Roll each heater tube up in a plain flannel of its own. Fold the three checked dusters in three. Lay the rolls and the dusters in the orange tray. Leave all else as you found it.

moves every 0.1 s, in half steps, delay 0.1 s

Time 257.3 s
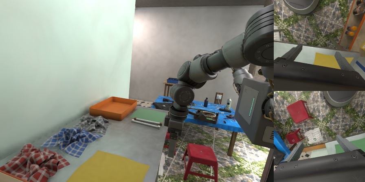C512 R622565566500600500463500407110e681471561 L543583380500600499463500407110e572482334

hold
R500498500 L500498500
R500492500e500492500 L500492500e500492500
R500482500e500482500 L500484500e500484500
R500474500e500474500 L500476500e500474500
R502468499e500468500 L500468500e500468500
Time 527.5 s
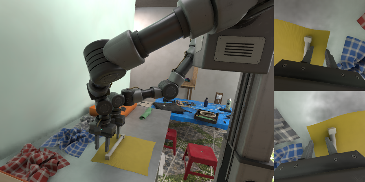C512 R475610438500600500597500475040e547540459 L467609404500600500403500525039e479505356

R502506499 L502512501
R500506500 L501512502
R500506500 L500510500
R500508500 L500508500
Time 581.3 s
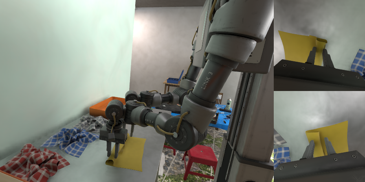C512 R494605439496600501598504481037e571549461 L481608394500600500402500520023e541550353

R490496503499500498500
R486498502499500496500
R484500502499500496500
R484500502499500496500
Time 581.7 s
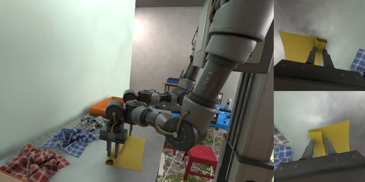C512 R492605440499600500598501481037e567548459 L481608394500600500402500520023e541550353

R490500503
R494502502
R498506501 L502500499
R502510499
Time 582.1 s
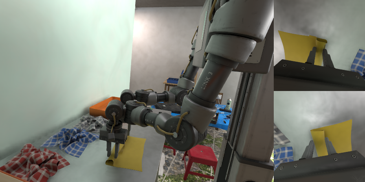C512 R490606440500600500598500481037e566548459 L481608394500600500402500520023e541550353

R502512499
R502512499
R500508500
R500504500
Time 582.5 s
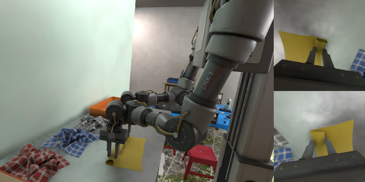C512 R491608440500600500598500481037e566548458 L481608394500600500402500520023e541550353

hold
R500500500
hold
R500500500500500500497
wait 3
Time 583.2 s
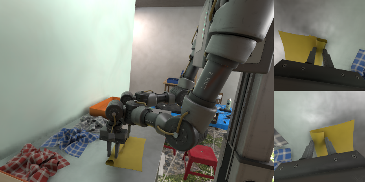C512 R490608440500600500598500481034e566548458 L481608394500600500402500520023e541550353

R500500500500500500497
hold
R500500500500500500497
hold
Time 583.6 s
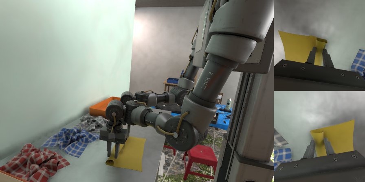C512 R490608440500600500598500481028e566548458 L481608394500600500402500520023e541550353

R502500499500500500497
hold
R500500500500500500497
hold
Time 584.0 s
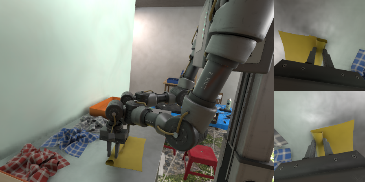C512 R491608440500600500598500481023e566548458 L481608394500600500402500520023e541550353

R500500500500500500497
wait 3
R500498500501500504500 L500498500501500504500
R500496500503500510500 L500496500503500510500
R502494499503500518500 L500494500503500518500
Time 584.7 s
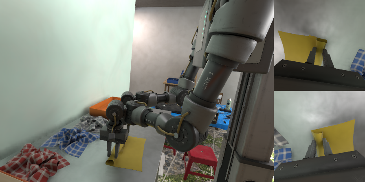C512 R490608440496600501598504481023e567548459 L481608394497600501402497520023e542550352

R502494501504500522500 L502492499505500524500
R502494501505500526500 L502492499505500526500
R502494499506500527500 L502494499505498526500e542506488
R502496499505500526500 L500496500505498526500
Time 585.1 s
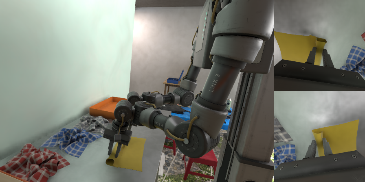C512 R491607440478598505596522481023e574550466 L482606394479598504404479519023e550552348

R500496500505500524500 L500496500505500526500
R500498500505500526500 L500498500505500526500
R500498500505500526500 L502498499505500526500
R502498499505500526500 L502498499505500526500
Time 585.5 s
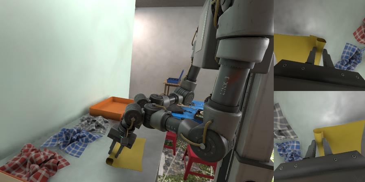C512 R491606440461592508590540482023e577550476 L482606394461592508410461518023e561552347

R502498499505500526500e500496535 L499500498504500528500
R500500500505500526500 L500500500506500527500
R500502500505500526500 L502500499506500527500
R500502500505500526500 L501500498505500526500
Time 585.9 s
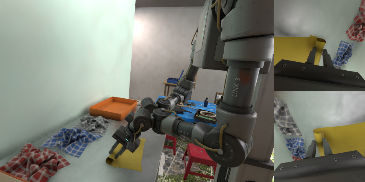C512 R491606440446584511582555483023e576549482 L482606394446584511418445517023e568552344

R502500499505500526500 L499502498505500526500
R502502501505500526500 L500502500505500526500
R501502502507500525500 L502502499505500526500
R500504500507500525500 L502504499505500524500
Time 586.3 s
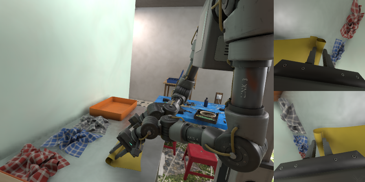C512 R491606440430570514568572486023e577549482 L482606394430570514432428514023e575551338

R502504499505500524500 L499504498505498524500
R502504499504500520500 L499504498504498520500
R500502500504500513500 L500504500504500515500
R500502500502500508500 L500502500502500508497
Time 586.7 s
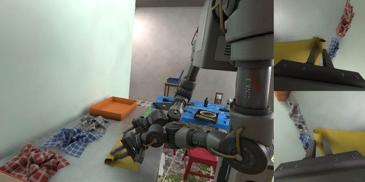C512 R491607440420558516557581488023e579550480 L482607394420558516443419511021e577551337

hold
hold
L500500500500500500497
hold
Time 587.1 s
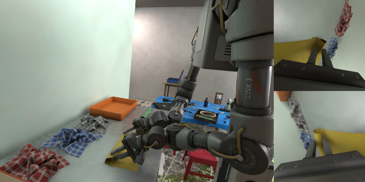C512 R491607440420557516556582489023e579550479 L482607394419557516444418511016e577551337

L500502500500500500497
hold
L500504500499500498497
hold
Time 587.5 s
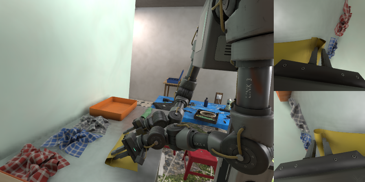C512 R491607440420557516556582489023e579550479 L482607394419557516444418511011e577551337

L500504500499500498497
R500500500500500500506 L502504499499500498517
R500500500
hold
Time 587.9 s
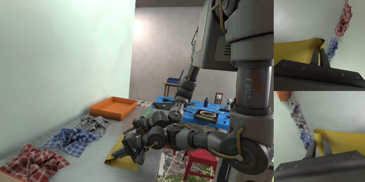C512 R491607440420557516556582489026e579550479 L482607394420557516444418511022e577551337

hold
R500500500499500498500
R502500499498500494500 L500500500500500494500
R504500499497500490500 L502500499499500488500
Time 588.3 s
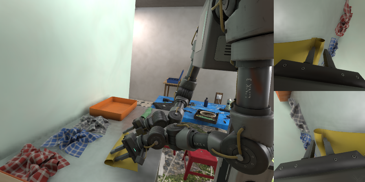C512 R491607440420558516557581488029e579550479 L482607394420558516443418511028e577551337

R506502498497500482500 L506500498497500482500
R506502498495500476500 L508502500496500478500
R506500500495500474500 L508502500495500474500
R508500498495500474500 L506500498494500473500
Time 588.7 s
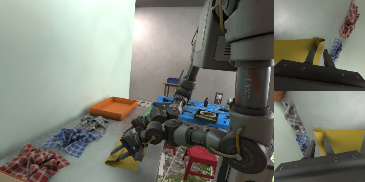C512 R493607440430570514569571486029e578550482 L484607394430571514431429514028e576551338

R506500498494500473500 L506498498494500473500
R506498498494500471500 L506498498494500473500
R506498498494500471500 L508498498494500471500e479502529
R508498498494500471500 L508498498493500469500
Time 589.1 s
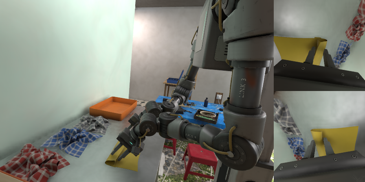C512 R494607439447584511582554483029e577549483 L485607393447584510418446516028e572552343

R508498500494500471500 L506498500494500471500
R508498498494500471500 L506498500494500471500
R506498498494500473500 L506500500494500473500
R506498498494500473500 L506500498494500473500
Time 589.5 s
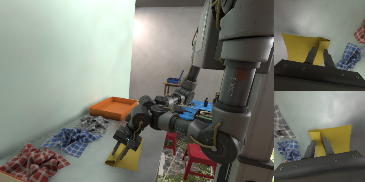C512 R496607439466594507592535481029e579551476 L487607393466594507408465518028e563552347

R504498499494500473500 L504498499494500473500
R504498499494500473500 L504498499494500471500
R504500499494500473500 L503500497494500471500
R502498499495500474500 L501500498495500474500
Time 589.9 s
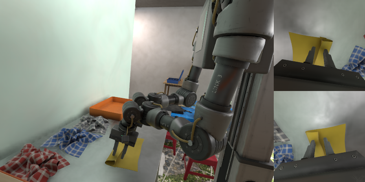C512 R497607439486599503597515480029e577551465 L488606393486599503403485519028e547551346

R502498499496500480500 L502498499496500480500
R504498499498500486500 L502496499498500486500
L502498499498500492500
R500500500499500498500
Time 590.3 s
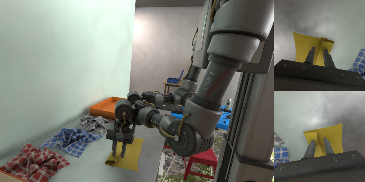C512 R497606439496600501598504480029e573550461 L488606393496600501402496519028e542551347

R500500500
hold
R500498500500500500508 L500500500500500500509
R498494501 L498494501
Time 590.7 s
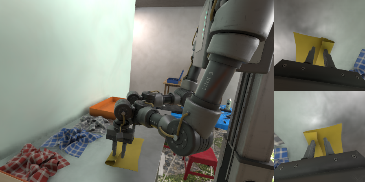C512 R497606439497600501598503480029e573550461 L488606393497600500402497519028e541550347

R496490501 L496490501
R492492502 L492492500
R488496501499500498500 L490498503501500498500
R486500502 L487500504501500496500
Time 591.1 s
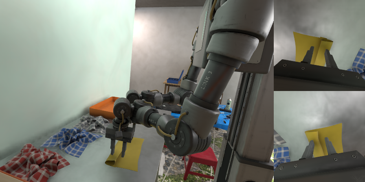C512 R496605439497600501598503480037e572550461 L487605393497600500402497519037e539550346

R485500504499500496500 L485500504499500496500
R487500504 L487498504
R490500501499500498500 L490500503499500498500
R496502501 L494502500
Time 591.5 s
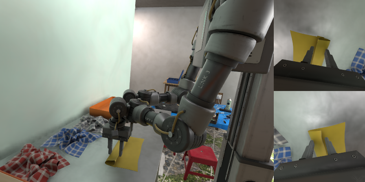C512 R493605440499600500598501480037e569549459 L484605394499600500402499519037e538549349

R500506500 L500506500
R502512499 L502512499
R502514499 L502514499
R500512500 L500512500
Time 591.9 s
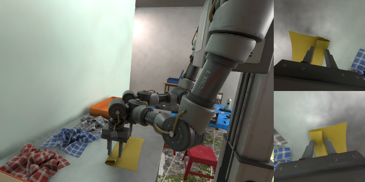C512 R493607440499600500598501480037e568548459 L484607394500600500402500519037e539550352

R500508500 L502508499
R502508501
hold
hold
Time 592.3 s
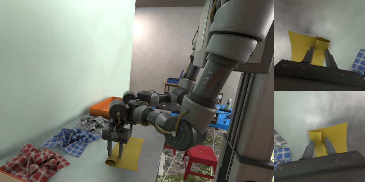C512 R493607440499600500598501480037e568548459 L484607394499600500402499519037e540550352

R502508501501500498497 L500506500499500498497
hold
L501506498499500498497
R502508499499500496497
L502506499499500498497
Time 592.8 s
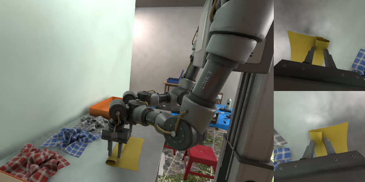C512 R493607440499600501598501480031e568548459 L483607394499600500402499519032e540550352

R502508501499500498497
L501506498499500498497
R502508501499500498497
L502506499499500498497
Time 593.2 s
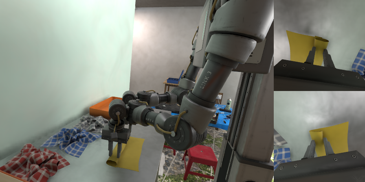C512 R492607440499600500598501480026e568548459 L483607394499600500402499520026e540550352

R504508501499500498497
L503506497499500498497
R502510501499500498497
L501506498499500498497
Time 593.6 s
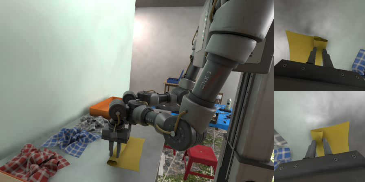C512 R492607440499600500598501480021e568548459 L483607394499600500402499520021e540550352

R502508501501500498497
L502506499499500498497
R502510501499500498497
L499506498500500500497
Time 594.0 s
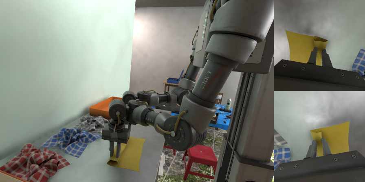C512 R493607440499600500598501480018e568548459 L484607394500600500402500520017e539550352

hold
L499506498499500498497
hold
L499506498500500500497
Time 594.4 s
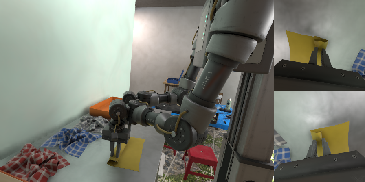C512 R493607440499600500598501480018e568548459 L484607394500600500402500520014e539549352

hold
L498508501500500500497
hold
hold
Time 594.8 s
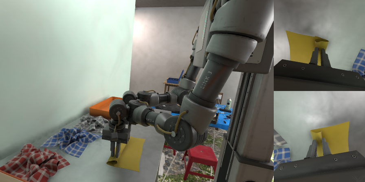C512 R493607440499600500598501480018e568548459 L484607394499600500402499520010e540550352

R501504502 L499502498
R501498502499500498506 L499496498501500498514
R500494500 L498492501
R500490500499500498518 L498488501500500500525
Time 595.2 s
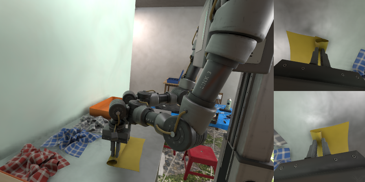C512 R493607440500600500598500480017e568548459 L484607393500600500402500520017e539550351

R500490500 L500490500
R498494501500500500510 L498494501500500500509
R496498501 L496498501
R494498502500500500510 L494498502500500500511
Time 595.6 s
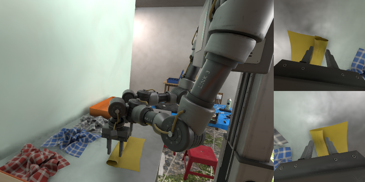C512 R493605440500600500598500480045e568548459 L483605394500600500402500520044e537549350

L494500502
R498500501
R500504500 L500504500
R500508500 L500506500
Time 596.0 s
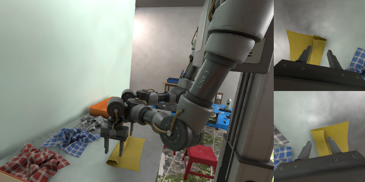C512 R492605440500600500598500480055e567548459 L482605394500600500402500520055e537549351

R500512500 L500512500
R500514500 L500514500
R500512500 L500512500
R500510500 L500510500
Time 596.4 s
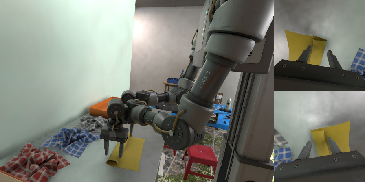C512 R492607440500600500598500480055e567548458 L482607394500600500402500520055e539549353

hold
hold
hold
R500500500500500500497 L500500500500500500497
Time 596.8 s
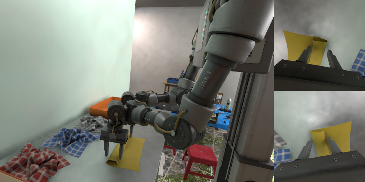C512 R492608440500600500598500480055e567548458 L482608394500600500402500520055e540549354

hold
R500500500500500500497 L500500500500500500497
hold
R500500500500500500497 L500500500500500500497
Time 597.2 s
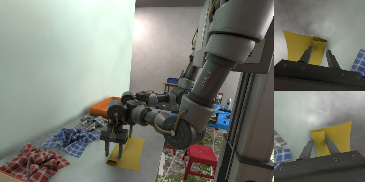C512 R491608440500600500598500480049e567548458 L482608394500600500402500520049e540549354

hold
R500500500500500500497 L500500500500500500497
hold
R500500500500500500497 L500500500500500500497
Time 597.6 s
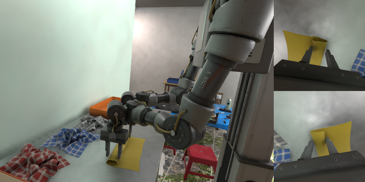C512 R491608440500600500598500480043e567548458 L482608394500600500402500520043e540549354

hold
R500500500500500500497 L500500500500500500497
hold
R502500499500500500497 L502500499500500500497
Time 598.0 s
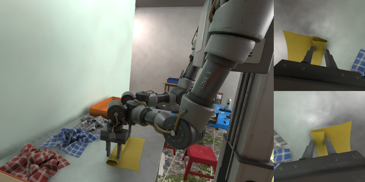C512 R491608440500600500598500480037e567548458 L482608394500600500402500520037e540549354

hold
R500500500500500500497 L500500500500498500497
hold
R500500500500500500497 L500498500500500500497
